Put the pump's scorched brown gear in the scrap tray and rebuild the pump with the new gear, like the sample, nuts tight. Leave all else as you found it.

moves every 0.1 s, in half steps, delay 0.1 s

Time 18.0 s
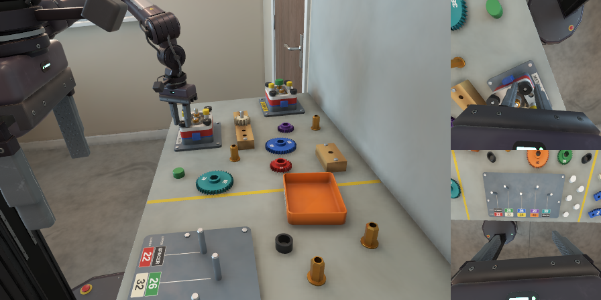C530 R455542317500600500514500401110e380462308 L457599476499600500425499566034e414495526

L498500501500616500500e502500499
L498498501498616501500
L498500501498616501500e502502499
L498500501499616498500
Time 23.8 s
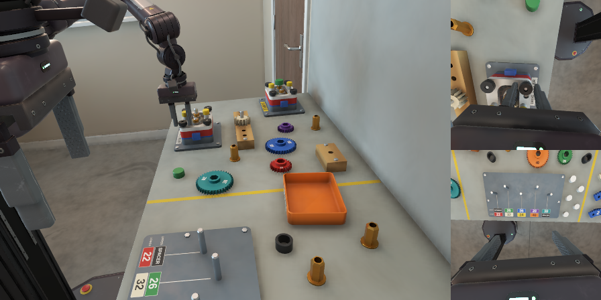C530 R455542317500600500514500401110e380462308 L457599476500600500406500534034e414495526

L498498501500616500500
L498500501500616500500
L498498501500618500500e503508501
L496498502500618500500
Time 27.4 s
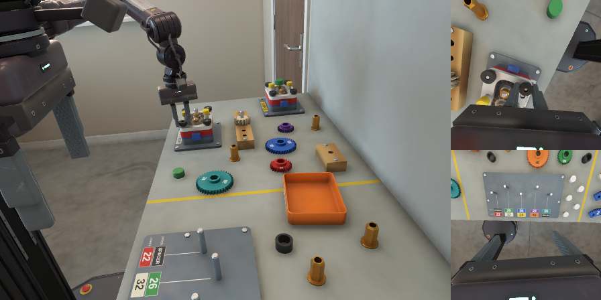C530 R455542317500600500514500401110e380462308 L457598476500600499413500452025e413503529

L496498502500382500500
L496498502500382500500e504508498
L496498502500384500500e504494495
L496498502500392500510
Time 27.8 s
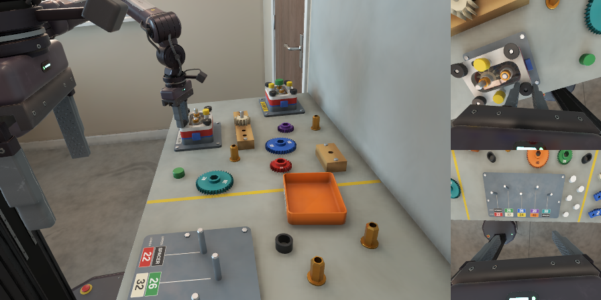C530 R455542318500600500514500401110e380462308 L457598476500600500484500401025e413503529

L496498502500432500509
L496498502500476500500
hold
hold
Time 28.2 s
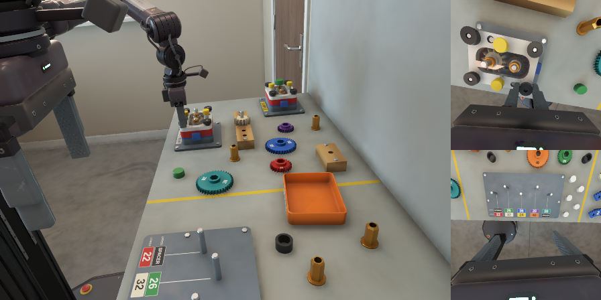C530 R455542317500600500514500401110e380462308 L457598476500600500514500401035e413504529

hold
hold
hold
L498500501500550500500e503488494
L498500501500600500500
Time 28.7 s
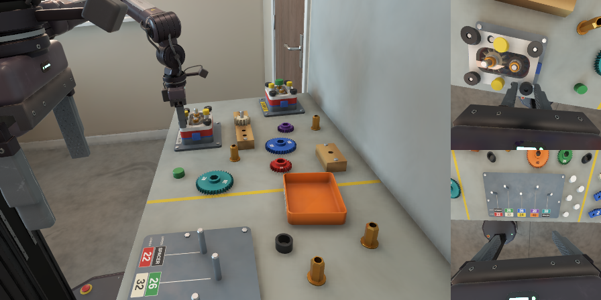C530 R455542318500600500514500401110e380462308 L457598476500600500498500400034e413503529

L498498501500616500500
L498498501500616500500e506484490
L496500502500618500500
L498498501500618500500e504480491
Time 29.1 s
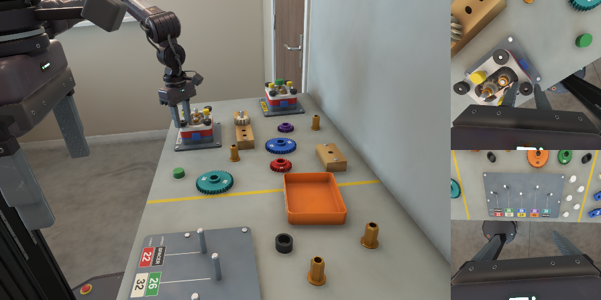C530 R455542317500600500514500401110e380462308 L457598476500600500421500438034e413500528

L498498501500618500500
L498498501500618500500e505480488
L496500502500618500500
L498500501500616500500
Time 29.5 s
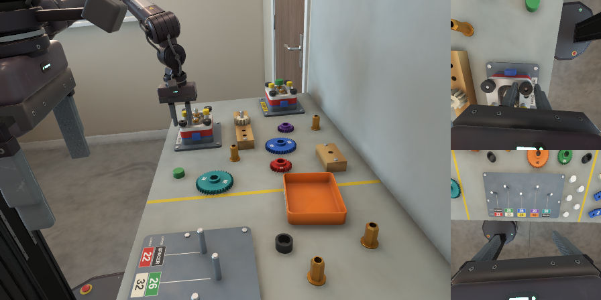C530 R455542317500600500514500401110e380462308 L457598476500600500403500524034e414495526

L498498501500616500500e504498495
L498498501500618500500
L496500502497618499500e500502500
L496500502497618499500
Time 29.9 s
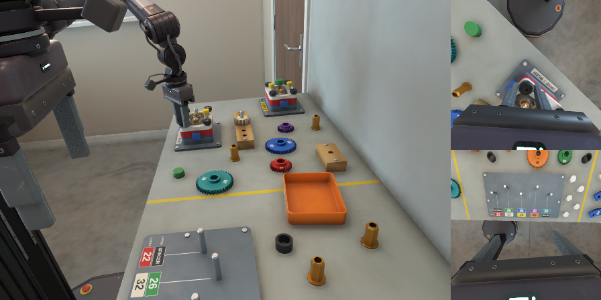C530 R455542317500600500514500401110e380462308 L457598476499600500458500591034e414494526

L498498501500618500500e504500495
L498498501502618499500e503506501
L498500501500616500500
L498500501500616500500e502500499
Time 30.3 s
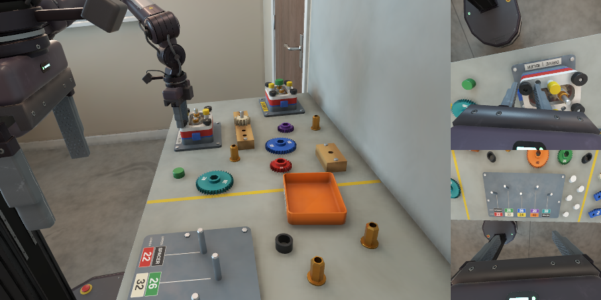C530 R455542317500600500514500401110e380462308 L457598476499600500544500590034e414494525

L498498501500618500500
L496498502500618500500
L498498501498618501500e500510504
L498500501498618501500
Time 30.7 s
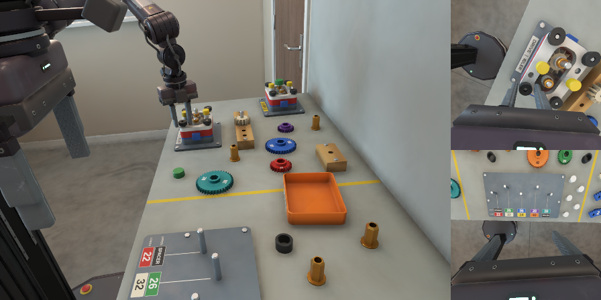C530 R455542317500600500514500401110e380462308 L457598476500600500598500521034e414495525

L496500502500618500500
L498498501500610500483
L498498501500566500500
L498500501499522498500
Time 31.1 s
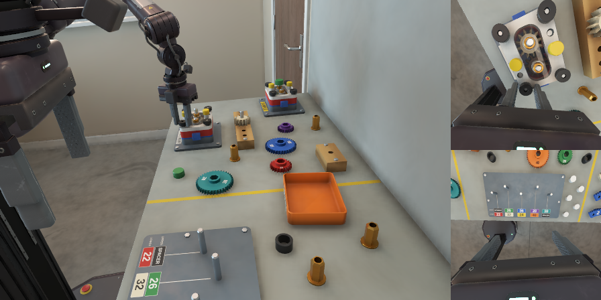C530 R455542317500600500514500401110e380462308 L457598476500600500586500450034e414493525

hold
L496500502500500500500
hold
L498498501500492500500
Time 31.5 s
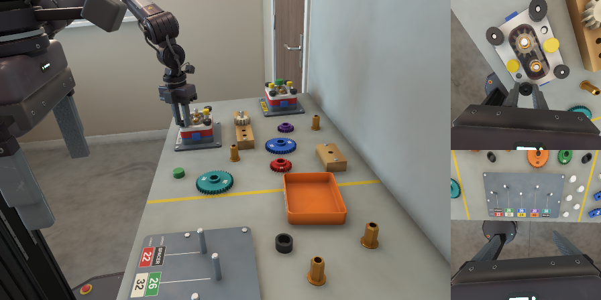C530 R455542317500600500514500401110e380462308 L457598476500600500586500448026e414493525

L498498501500450500500
L498498501500406500500e502512504
L498498501500386500500
L498498501500382500500
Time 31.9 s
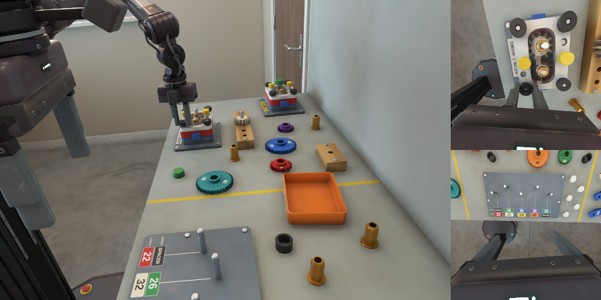C530 R455542318500600500514500401110e380462308 L457598476500600500600500505026e414495526

L498498501500382500500
L498498501500382500500e502514504
L498498501500382500500
L498498501500382500500
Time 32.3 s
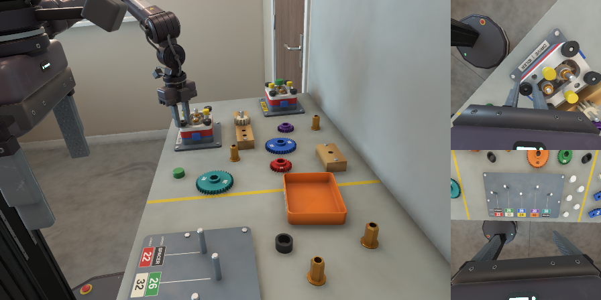C530 R455542317500600500514500401110e380462308 L457598476500600500558500582026e414499528

L498498501500384500500
L498498501500384500500e501512502
L498498501500382500500
L498498501500382500500e501508502
